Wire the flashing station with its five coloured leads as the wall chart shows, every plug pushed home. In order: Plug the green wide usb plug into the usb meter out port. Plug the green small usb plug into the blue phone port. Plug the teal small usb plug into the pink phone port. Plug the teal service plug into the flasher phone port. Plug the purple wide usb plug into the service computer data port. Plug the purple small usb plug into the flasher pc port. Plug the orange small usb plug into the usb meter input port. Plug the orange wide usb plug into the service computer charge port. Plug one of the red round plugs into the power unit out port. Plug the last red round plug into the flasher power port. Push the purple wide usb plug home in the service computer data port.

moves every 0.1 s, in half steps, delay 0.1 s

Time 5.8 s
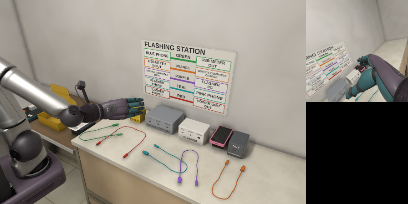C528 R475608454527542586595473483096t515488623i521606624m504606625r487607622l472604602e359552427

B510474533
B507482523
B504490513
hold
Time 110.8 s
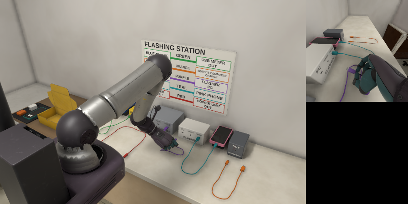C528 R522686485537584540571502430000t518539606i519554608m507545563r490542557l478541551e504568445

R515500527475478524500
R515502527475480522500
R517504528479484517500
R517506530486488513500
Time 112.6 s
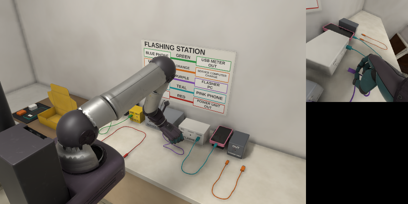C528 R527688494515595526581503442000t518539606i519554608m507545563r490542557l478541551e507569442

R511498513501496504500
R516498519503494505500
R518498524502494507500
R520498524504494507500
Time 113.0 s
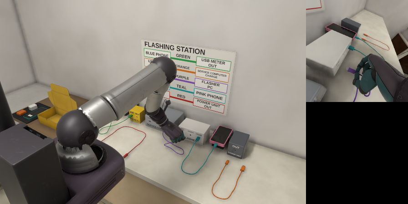C528 R528688497512595527583505444000t518539606i519554608m507545563r490542557l478541551e508570441

R518498524
R516498519503496503500
R509498513
R506498508
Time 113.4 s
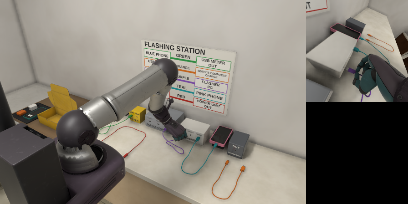C528 R531688500509595529584509446000t518539606i519554608m507545563r490542557l478541551e509571441

R501500502
hold
hold
hold
R501498498
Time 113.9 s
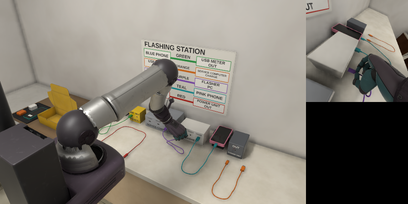C528 R532688502509595529584509446000t518539606i519554608m507545563r490542557l478541551e509571441

R500496500
R501496502
R501498502
R503498503
R503498503
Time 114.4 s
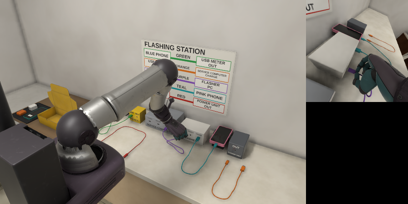C528 R532688502509595529584509446000t518539606i519554608m507545563r490542557l478541551e509571441

R503498505
R503498505t501504499
Rt501505498i500495497
Rt502506498i501494497
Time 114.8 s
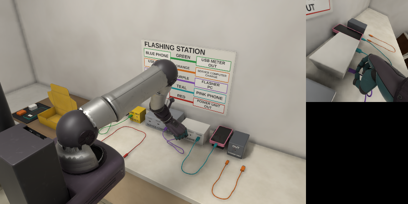C528 R532688503509595529584509446000t517539605i519554608m507545563r490542557l478541551e509572441

R501498502t502507497i502493496r500501499
Rt502508496i502492495
Rt502509496i502491495
hold
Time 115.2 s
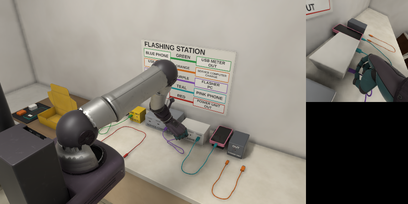C528 R532688503509595529584509446000t517539606i520555608m507545563r490543556l478541551e509572441

Rt501509495
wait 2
R499496504
R496496501
R495496496
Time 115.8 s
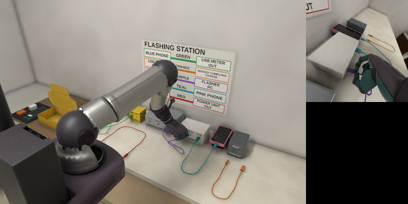C528 R533688502509595529584509446000t518540606i523555609m507545563r490543556l478541551e509572441

R493498494
R494498492
hold
hold
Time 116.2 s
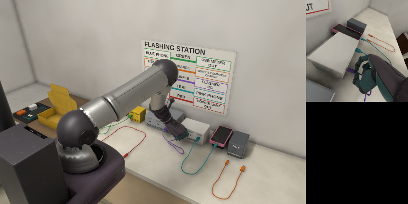C528 R532688502509595529584509446000t518540606i523555609m507545563r490543556l478541551e509571441

hold
hold
Rt501506497i497493495m500500499l500501500
Rt501504498i497495496
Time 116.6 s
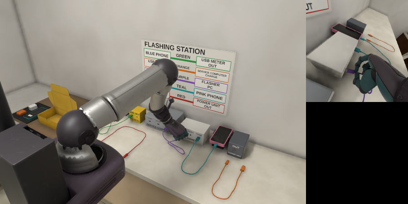C528 R532688501509595529584509446000t517540606i523555609m507545563r490543556l478541551e509571441

R499498498501504504500l501500500
R499498498500508508500m500500501
R499498498500514515500i500495497r500500501
R499498498501518519500
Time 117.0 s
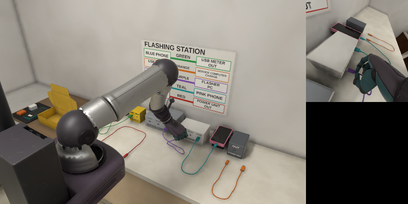C528 R532688501507595529583511445000t517539606i520555608m507545562r490543556l478542551e510571440

R498496499502522521500
R499496498502522523500
R498496499504522522500
R499496498505518520500
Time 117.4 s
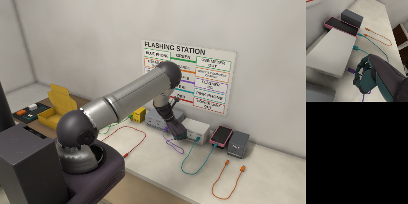C528 R531688502501596529575519437000t517539606i519555608m507545563r490543557l478542551e512573438

R499498498504514516500
R499498498
hold
hold
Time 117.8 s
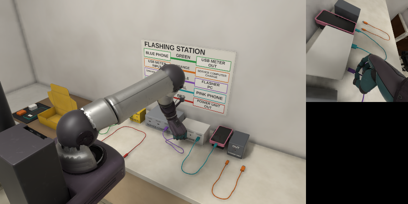C528 R531687502493595532566528430000t517539606i519555608m507545563r490543557l478542551e515574435

hold
R499498498502496501500
R501498498503492503500
R501496498505486504500
R501496498507482504500
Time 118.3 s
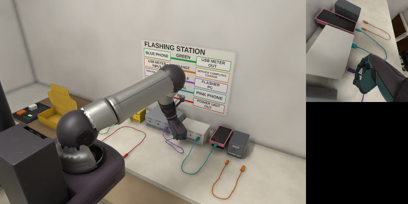C528 R531687502492594532566529431000t517539606i519555608m507545563r490543557l478542551e515574434

R500496500507482504500
R500496500507484504500
hold
hold
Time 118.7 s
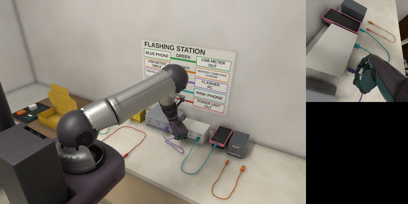C528 R530687502486593535572534439000t517539606i519555608m507545563r490543557l478542551e517573431

hold
hold
R501498496505496497500
R502500494509492496500
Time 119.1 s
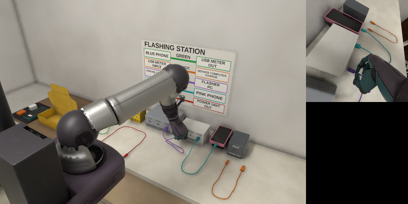C528 R531687502485592536573535441000t517539606i519555608m507545563r490543557l478542551e518573431

R502500494512490495500
R502500494514492495500
hold
hold
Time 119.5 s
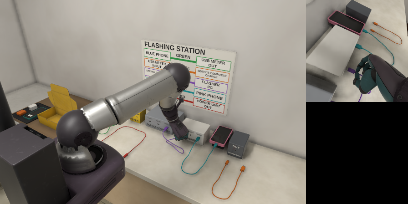C528 R531687502485590541577537447000t517539606i519555608m507545563r490543557l478542551e519571429

R501498498502498499500
hold
hold
hold
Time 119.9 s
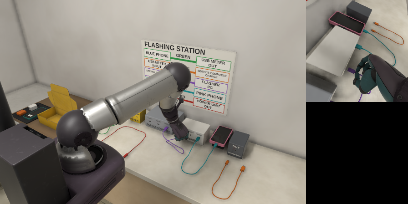C528 R531687502486589542577537449000t517539606i519555608m507545563r490543557l478542551e519571428

R498498499
R498496501
R499496504
R501498504
R503498503
R503498503
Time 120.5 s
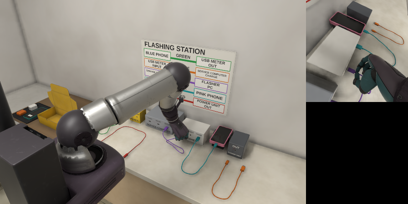C528 R531686502486589542578537449000t517539606i519555608m507545563r490543557l478542551e519571428

R503498505
R503498505t501505497i501494497
Rt501506497r500500499
Rt501507496i501492496
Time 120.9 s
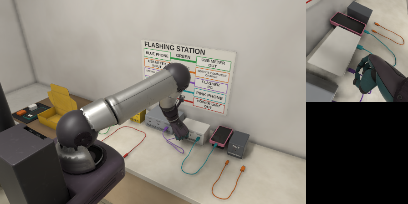C528 R532686503486589542577537448000t517539606i519555608m507545563r490543557l478542551e519571429

Rt502508496m500500499
R499498502t502509495i502491494
Rt502510495i502490494
hold
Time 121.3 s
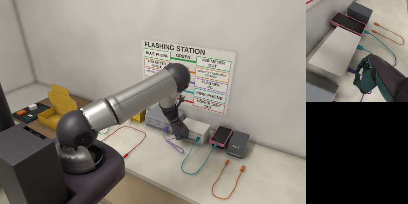C528 R532686503486589542577537448000t516539606i519555609m507545563r490543556l478541551e519571429

R501500504
R503502505
R504502507
R506502510
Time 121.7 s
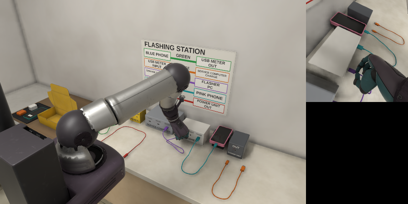C528 R532687503486590542577537448000t515539606i519555609m507545562r490543556l478541551e519571429

R507502512
R506500514
R507498512
R504498509
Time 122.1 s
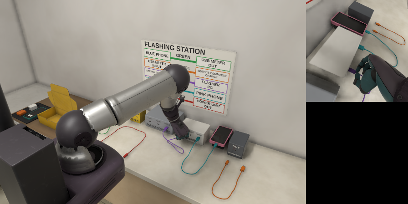C528 R532687504486590542577537448000t515540606i519555609m507545562r490543556l478541551e518573430

hold
hold
R501498504
R500498500
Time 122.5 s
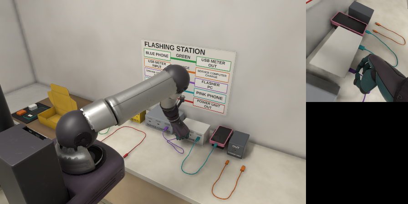C528 R532687504486590542577537448000t515540606i519555609m507545562r490543556l478541551e518573430

R499498498
R497498497t503507496i502492495
R497498497t501502499i501497499
Rt500499500i500501500
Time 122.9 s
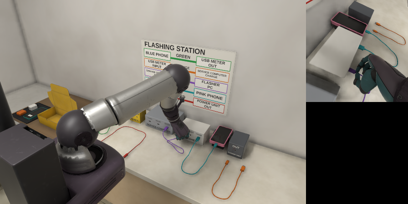C528 R532687504486589542577537448000t516540606i519555609m507545562r490543556l478541551e518572429

Rt499497500i499504500
Rt499494500i499506500
Rt501494500i499507499m500499505r500498503l500500503
Ri499504499m500499506r500499503l500499503
Rt502498500i500501499m500501507r500498507l501498506
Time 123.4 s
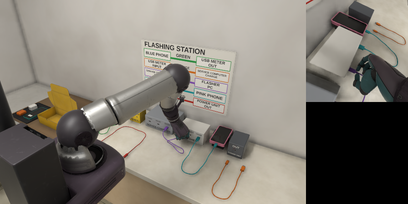C528 R532687505486589542577537449003t515535606i518560609m507544563r490543557l478541551e518572429

Ri500499500m500500506r500500504l500499504
Rm500500505r500500504l500500503
Rm500500502r500500502l500500502
Rm500500502r500500502
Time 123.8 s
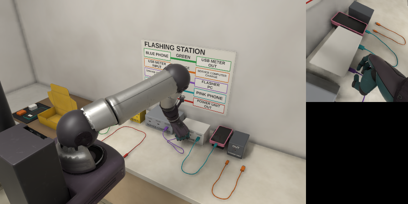C528 R532687504486589542577537449005t517533606i518561608m507544572r490541563l478540557e518572429

hold
Rr500500502l500500501
Rm500500501r500499501
R499494496499500498500r500499501
R498488493498502493500l501499501
R494478490495502486500
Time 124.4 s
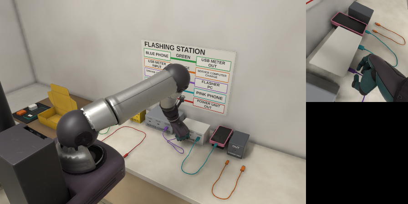C528 R532687504486590542578537449005t517533606i518561608m507544574r490541566l478540559e518572429

R490468485494502478500
R491464481496504470500t500501499i500498499e473464522
R498466479505506468500t501504498i501496498m500500499r500500499l500501499
R506476477515506469500t500501499i500498499m499500500r499500500l500501500
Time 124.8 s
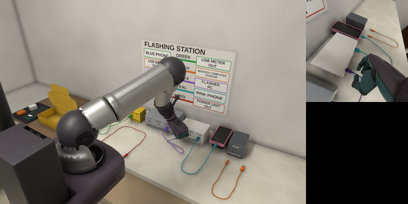C528 R532682502499592540581524446004t517533606i518560608m507544574r490540566l479539560e515567432

R515486477524508471500t501504499i501496499m500500498r500500498l500500498
R521492475530508473500t500501501i500500501m500500501r500500501l500500501
R526494472532508476500t500501500i500498500m500499500r501500500l500499500
R537496464529506479500t500500501i500501501m500500502r500500501l500500501
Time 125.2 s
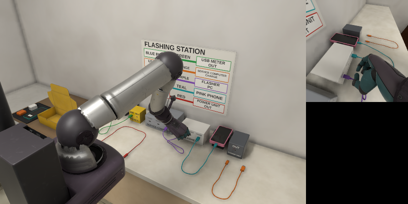C528 R534680499514586550582518445000t518536605i519557607m506544573r490540565l479539559e513563433

R553498452521504483500t500501499i500497499m499500500
R571502439512502487500t500500501i500501501m500500501
R584504428505502491500
R592504422500500494500
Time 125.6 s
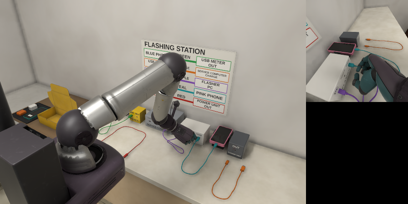C528 R545679491525576560582516445000t518537605i519557607m506543574r490540566l478539559e515563430

R598504417498500493500
R598504417
R598506417497500495500e530506442
R593510420495500496500e527508445
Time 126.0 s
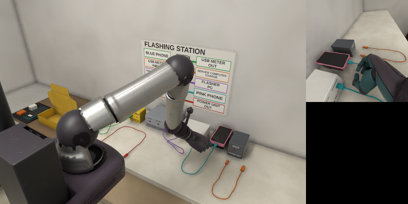C528 R562680477528575560583513445000t518536606i519558608m506543575r490540566l478539559e520562421

R587516424490500499500
R576526434482498505500
R563534445476498510500
R547536457475498514500
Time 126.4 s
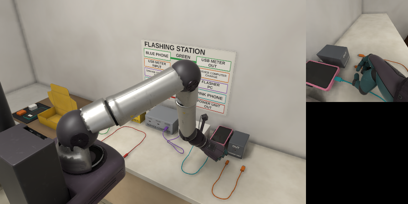C528 R575683466528578556583510445000t518536606i519558608m506543575r490540566l478539559e524563413

R533530472478498511500
R519518483485498508500
hold
R501502496
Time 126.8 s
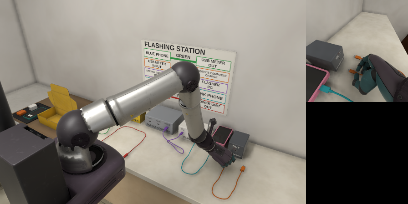C528 R582689460521587545583508445000t518536606i519558608m506543575r490540566l478539559e524565416

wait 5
R496498499
hold
hold
R498498499
hold
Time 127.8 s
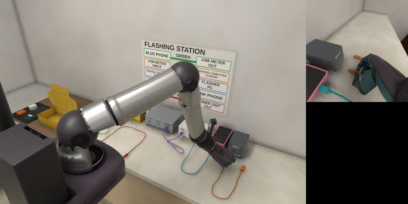C528 R582690460520587544583508445000t518536606i519558608m506543575r490540566l478539559e523566416

hold
R501506496
R506512493
R511524491498500499500
R513532489499498498500
R509532490
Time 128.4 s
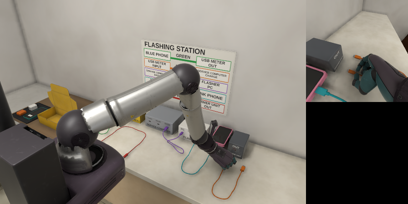C528 R583692459520587544583508445000t518536606i519558608m506543575r490540566l478539559e524567416

R506528493
R501520496
R500514500
R501508502
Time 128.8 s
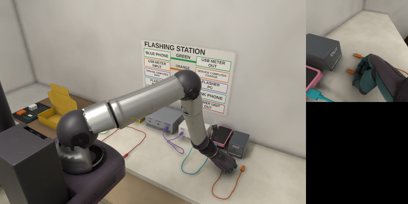C528 R585697458521587544584507446000t518536606i519558608m506543575r490540566l478539559e525572416

R502502507
R502502507
R500502506
hold
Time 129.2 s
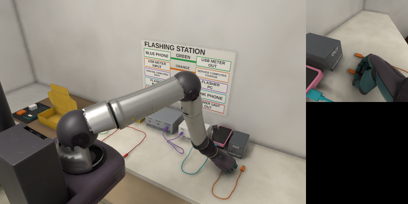C528 R585698459521587544584507446000t518536606i519558608m506543575r490540566l478539559e525574417

R499502502
hold
Rt500504500i500496501
hold
Rt500504500i500496501
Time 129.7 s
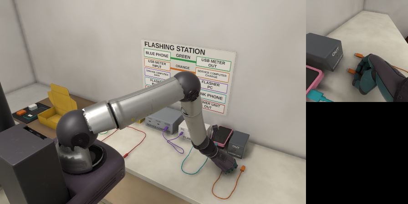C528 R586698460521587544584507446000t518537606i519557607m506543575r490540566l478539559e525574418

R496502499t500499500i499500500
Rt500502498i500497498m500500499r500500499l501500499
Rt501506496i502494496m500500497r500500497l501500497
Rt501505497i501495497
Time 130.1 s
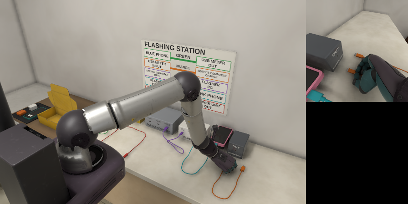C528 R586698460521587544584507446000t518538606i519555608m506543574r490540566l479539559e525574418

Rt501506497i501494497m500500497r500500497
Rm500500497r500500497l500500498
Rt500507497i501493497m500500497l500500498
Rt500508496i501493496m500500497r500500497l500501498
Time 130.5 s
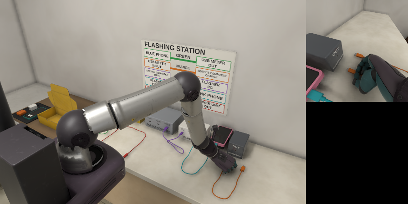C528 R586698460521587544584507446000t518538606i519555607m506543571r490540562l479539556e525574418

R497496497i502492496m500500497r500500497l501501498
R497492497t501509495i502491495m500500497l501501498
R497484497
R498476499t501506497i500494497m500500497r500501498l500501498
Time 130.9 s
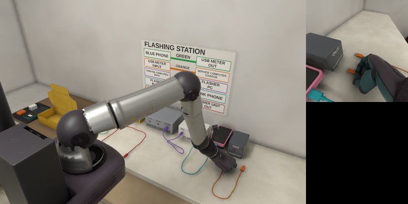C528 R585698460521587544584507446000t518539606i520555608m507543567r490540559l479540554e525574417

R498470499t500504498i499496498
R498468499m500501498
R498470499r499502499l500501499
R499474498t501504498
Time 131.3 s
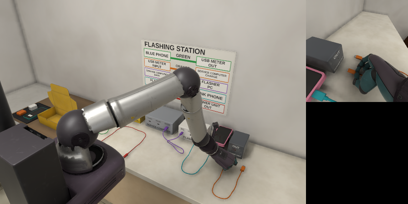C528 R585694460521587544584507446000t517539606i519554608m507543564r490541557l479541552e524570417

R499482498
hold
hold
hold
